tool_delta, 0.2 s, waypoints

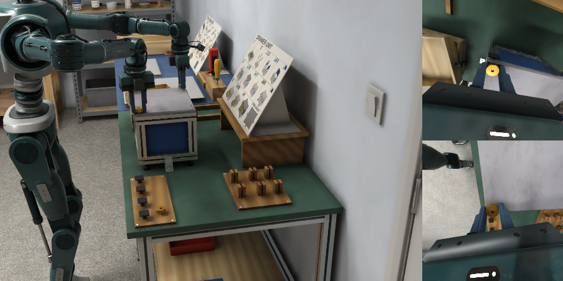R -254 589 1603, 0 100 0, 94 0 35, 27. L -121 587 1863, 1 100 0, 22 0 -97, 27. Base. Camera 1641, -1 41 91, 100 2 0

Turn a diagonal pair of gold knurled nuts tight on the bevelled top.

R499500499500500537492 L499499500501500534490 B500501500
